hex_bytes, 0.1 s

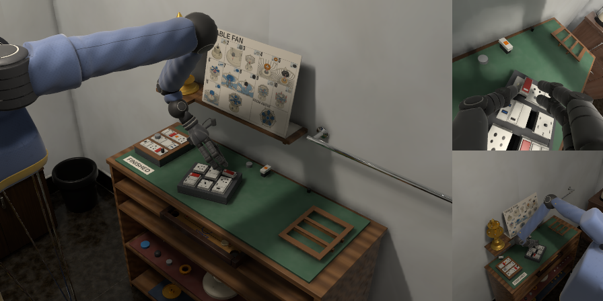R -31 1128 1580, 60 75 -28, -6 -31 -95, 36, tips 0 -31 177, 15 28 178, -15 28 178. Base. Camera 1238, -1 56 83, 100 1 0

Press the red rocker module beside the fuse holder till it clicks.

80883F80082C6D48A3A94800800800800800800800800800800800800
